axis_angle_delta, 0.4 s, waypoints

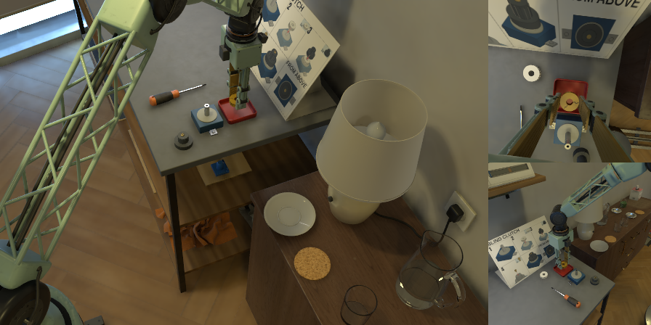R 754 574 67, -3 -1 -100, -1 -100 1, 47. Camera 251 -539 1266, 27 56 -78, 92 -39 4

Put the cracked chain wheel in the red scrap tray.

position: 0.3 -0.1 -1.0; rotation: 0.32 -0.95 0.04 1.4; gripper: 4.1
